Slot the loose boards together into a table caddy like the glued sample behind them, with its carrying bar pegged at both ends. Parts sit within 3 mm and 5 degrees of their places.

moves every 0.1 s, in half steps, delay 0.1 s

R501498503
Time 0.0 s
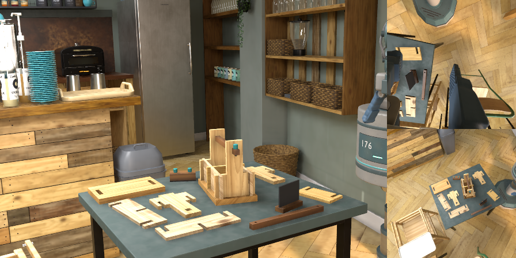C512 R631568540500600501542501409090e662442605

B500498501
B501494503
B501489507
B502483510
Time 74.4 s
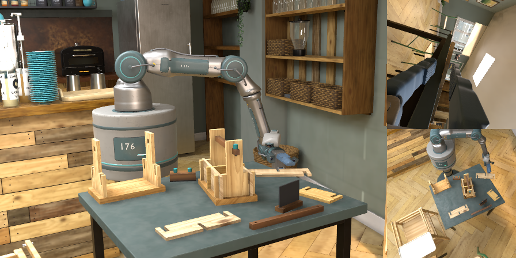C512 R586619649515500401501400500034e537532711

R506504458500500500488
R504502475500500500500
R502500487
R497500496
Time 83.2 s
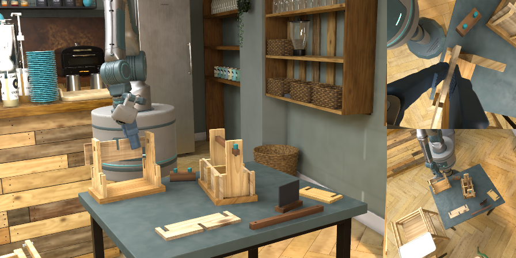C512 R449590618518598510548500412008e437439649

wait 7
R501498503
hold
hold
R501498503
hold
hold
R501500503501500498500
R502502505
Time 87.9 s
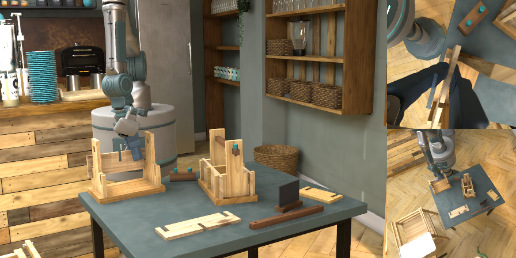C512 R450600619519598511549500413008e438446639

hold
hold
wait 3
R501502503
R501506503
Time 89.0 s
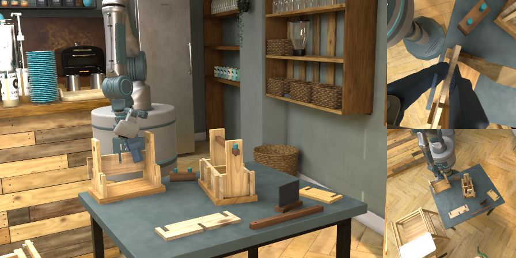C512 R450602619518598511549500413008e438447638

hold
hold
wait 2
R499494502
R499490502
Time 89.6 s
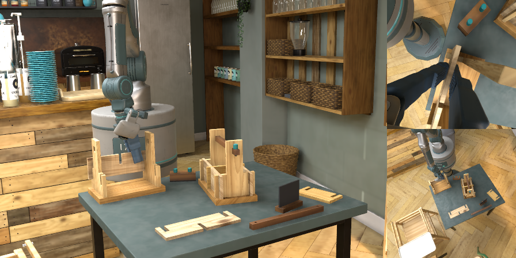C512 R450602619519598511549500413008e438447638

R499488502
R501488503
hold
R501494503
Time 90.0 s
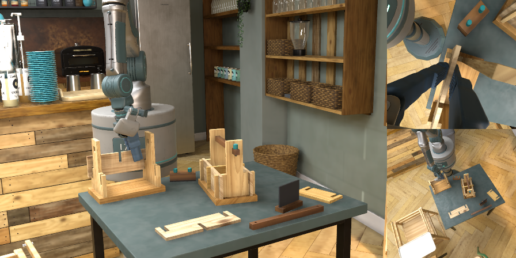C512 R450600619519598511549500413008e438446639

hold
hold
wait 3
R500500500501500498500
R500504500500500496500
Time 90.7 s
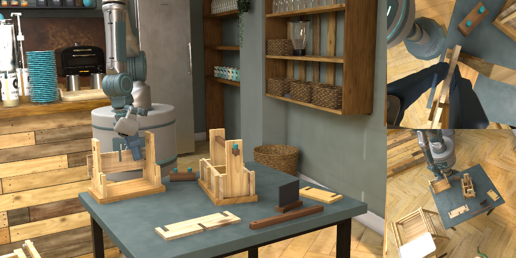C512 R450600619519598511549500413008e438445640

R500506500
R500506500
R500506500
R499504502
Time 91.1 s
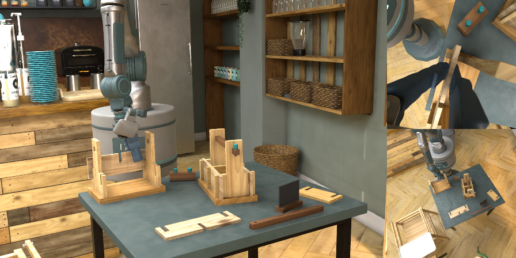C512 R450601619521597511549500413008e437447638

R499502502
hold
hold
hold
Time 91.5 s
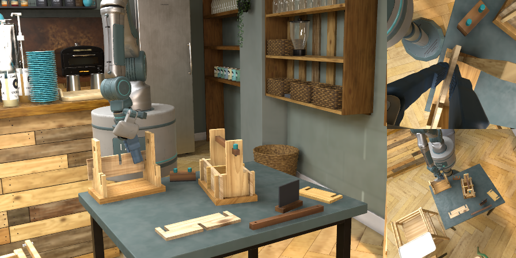C512 R450602618521597511549499413008e437448637

R501506503
R501514503
R499522502
R499526502
R499524502
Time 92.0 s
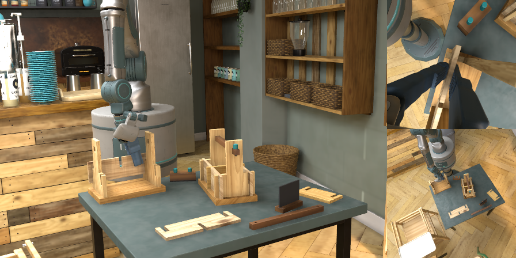C512 R450605619521597511549499413008e437450634

R499520502
R500512500
R502506501
R501504503
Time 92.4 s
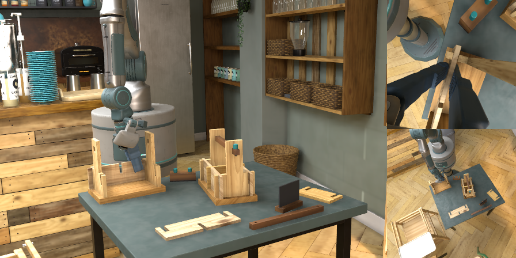C512 R450610619521597511549500413008e437453630

hold
hold
R501502503
R501502503500500500512
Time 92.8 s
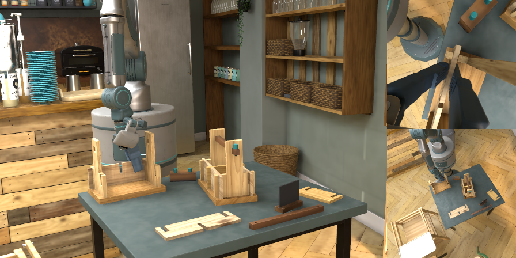C512 R450610619521597511549499413008e437454630

hold
R501500503
hold
hold
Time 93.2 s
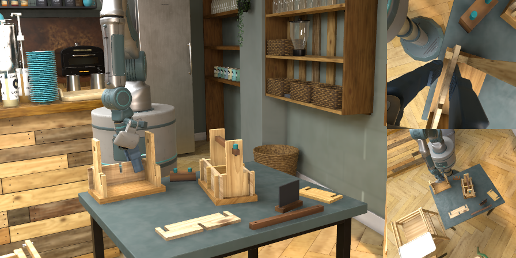C512 R450610618521597511549500413020e437454630

R500492500
R499484497
R496466496
R494446495500500500511
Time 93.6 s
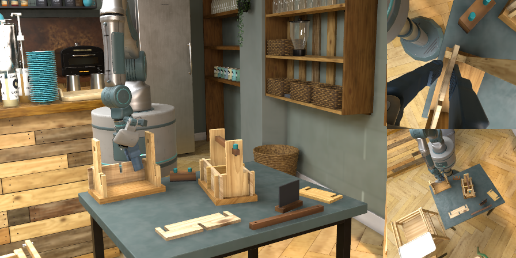C512 R450608618521597511549500413020e437453631

R490432493
R492432485500500500540
R499448462500500500540
R509470437497500501540
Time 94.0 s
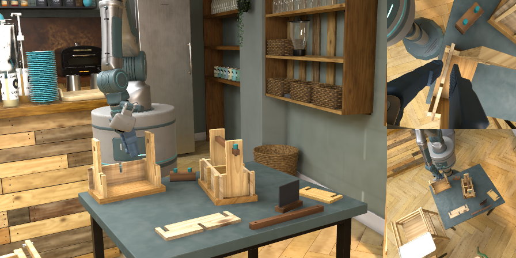C512 R448595615521597511549499413020e436444642

R521492414497498501540
R530506401497498501540
R535512395495498502534
R539512396495498502500
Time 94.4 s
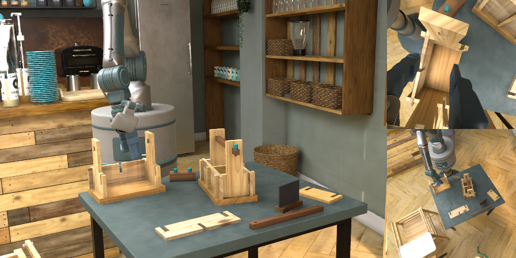C512 R453594596519598510550499413069e438447638

R541510400495498502500
R543510401493498501500
R545512402492500503500
R549512404492500503500
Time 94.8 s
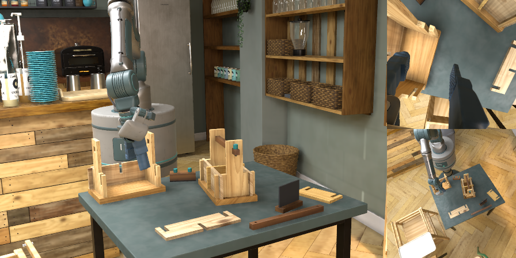C512 R462597574518598507551497414080e444456629

R554512406492500503500
R558512408492500503500
R561514410492500503500
R565514412492500503500
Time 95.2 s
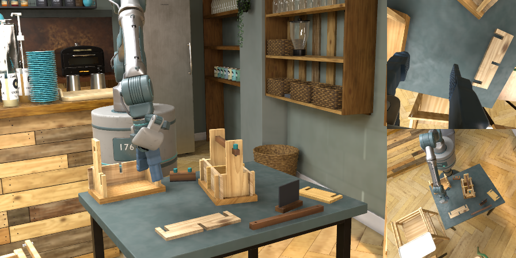C512 R473600554515599503552495414080e451467620

R567514415491500504500
R570512419489502504500
R577512422488502505500
R579512428488504505500
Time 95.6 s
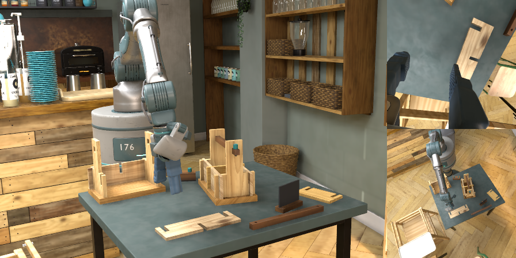C512 R487603536511599498551492414080e459481614

R580514435487504504500
R573514445487504503500
R555514463490502502500
R531516478493502501500
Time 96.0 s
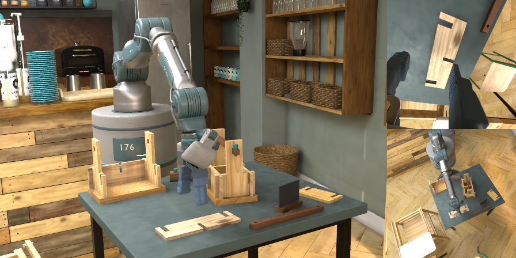C512 R503607523507599491550489414080e469497610

R513512491
R503506499
hold
R496500503
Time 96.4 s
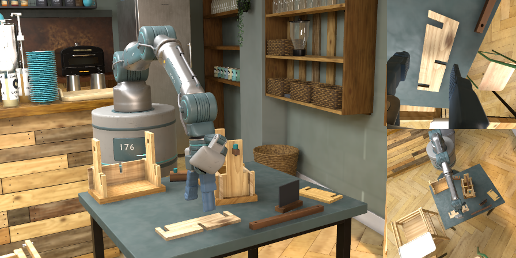C512 R506609521506599489549487414080e472503609

hold
hold
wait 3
R498494504
R496494503
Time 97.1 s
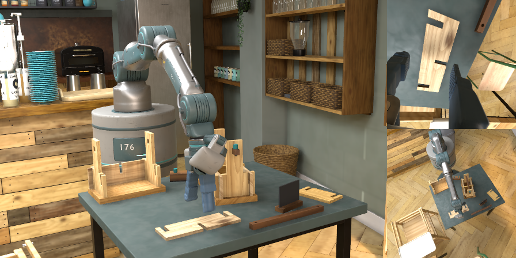C512 R506610521506599488549487414080e472503609

hold
hold
hold
R495508502
R492522503
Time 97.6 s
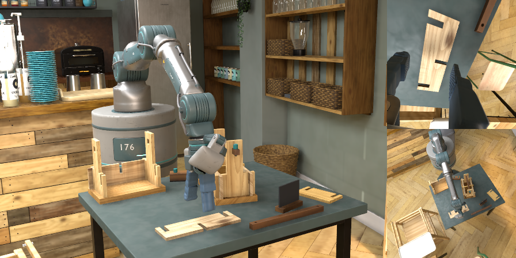C512 R506609521506599488549487414080e472503609

R488538501
R489544499
R493544501
R496536503
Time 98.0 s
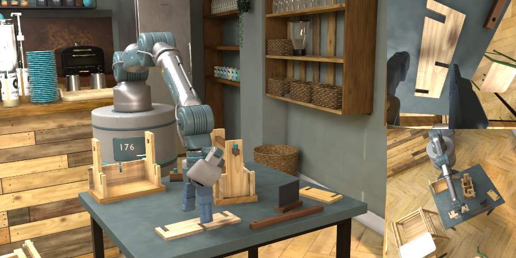C512 R504618520506599489549487414080e472508608

R496524504
R496510504
R496502504
R498498504
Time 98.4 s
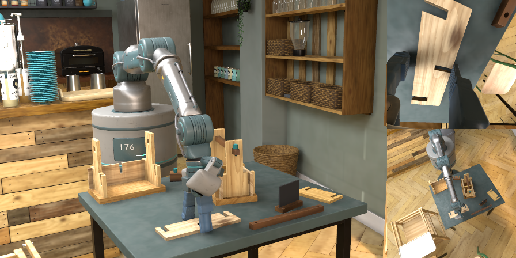C512 R504623521506599488549487414080e472512607

hold
R499496502500500500477
hold
hold
hold
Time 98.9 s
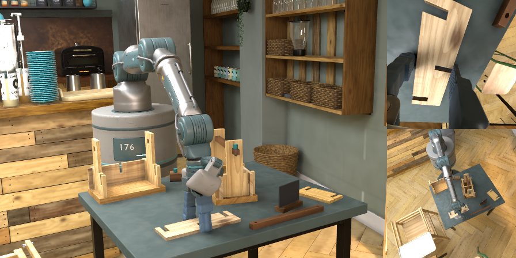C512 R504623521506599489549487414068e472513607

hold
hold
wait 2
R499490502
R498478504
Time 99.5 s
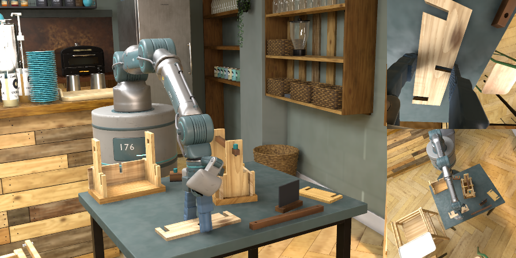C512 R504623521506599489549488414069e472513607

R501454507500498500500
R506432510500496500500
R519412516502490501500
R527404522502484501500
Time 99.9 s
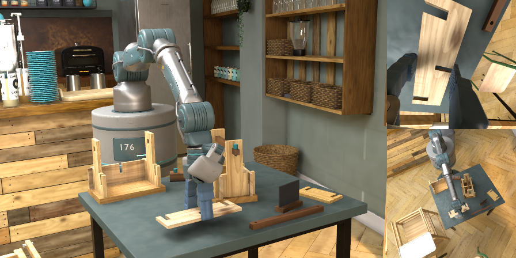C512 R505613522507599488551487415069e472506609

R533396528502482501500
R536394531502480501500
R537392532502478501500
R537394532502478501500
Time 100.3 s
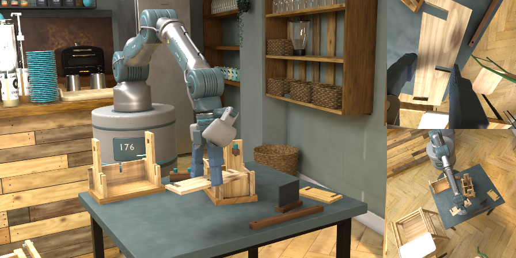C512 R513592527507599490562488423069e474491614

R538400535502478501500
R541410539502476501500
R550430548502470501500
R555452555502464501500
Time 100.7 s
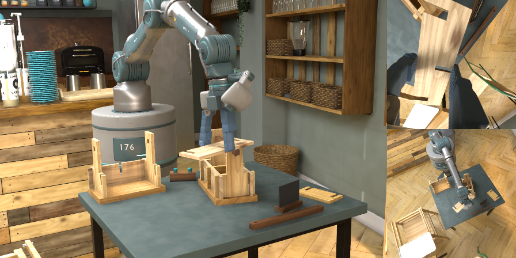C512 R522572534508599492575489435069e476479621

R559476561502462501500
R559488565502462501500
R558492567502462501500
R555490568502460501500
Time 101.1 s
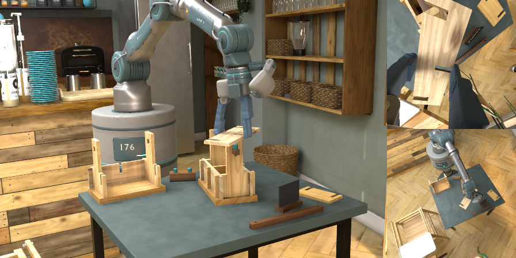C512 R535568547509599495590490458069e481474627

R552492571502460501500
R550494570500462500500
R548496573500462500500
R545500574502460501500
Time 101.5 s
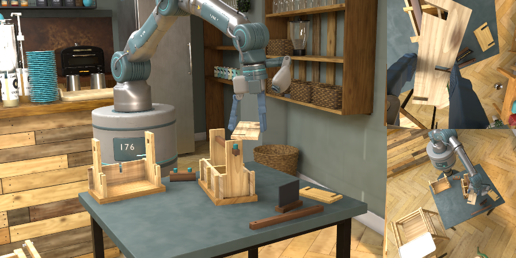C512 R546567561509600498598491485069e486469634

R544506573502460501500
R541516574503462499500
R538524575503462499500
R536532576500462500500
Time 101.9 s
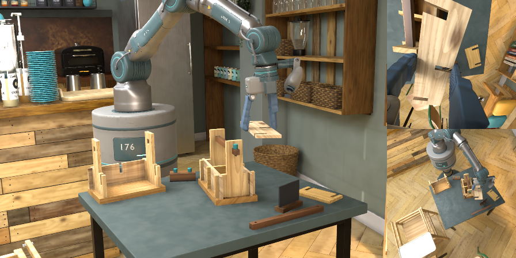C512 R556570576509600501599491514069e491467640

R533538577500462500500
R532542579501462498500
R527544579503460499500
R525544580502460501500
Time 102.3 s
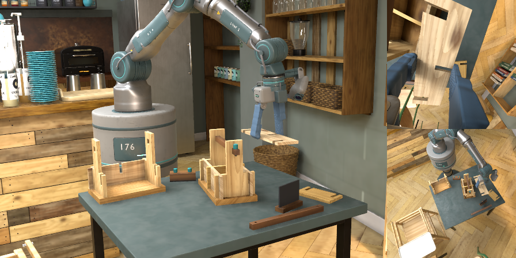C512 R563579593508600504591491541069e497466646

R523544579500462500500
R521544578501462498500
R518544581501462498500
R516544580501462498500
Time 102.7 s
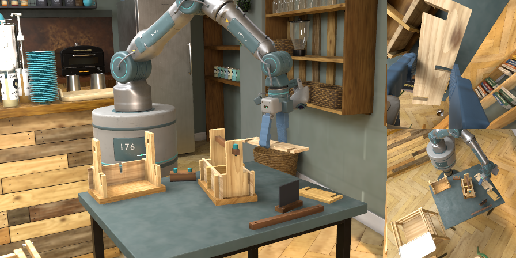C512 R569589609507600507575490566069e502468651

R513544581501462498500
R510542579503462499500
R507542580503462499500
R505542579501462498500
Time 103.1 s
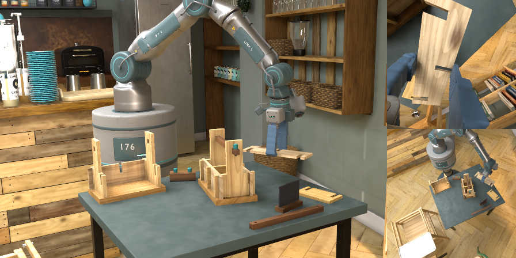C512 R572599625505599509553489584069e508470657

R503544578501462498500
R499542578501462498500
R497542577501462498500
R495542576501464498500
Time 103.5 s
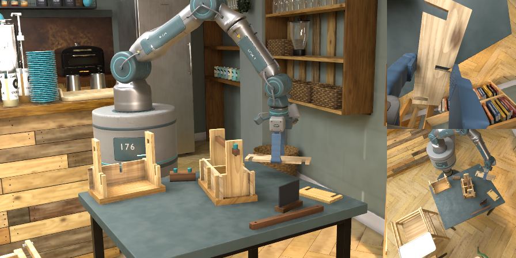C512 R572609642503599511528488595069e513473663

R494542564502468501500
R494540551502474501500
R496536530501484498500
R497530514501494498500
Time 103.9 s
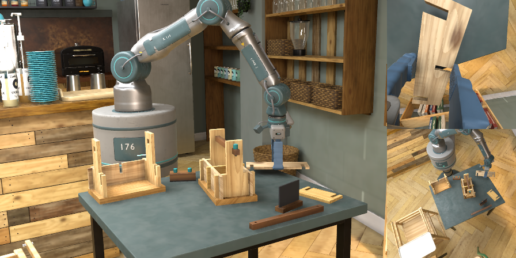C512 R572618654500599513506488599069e518477668

R498516504
R496508503
hold
R499498502
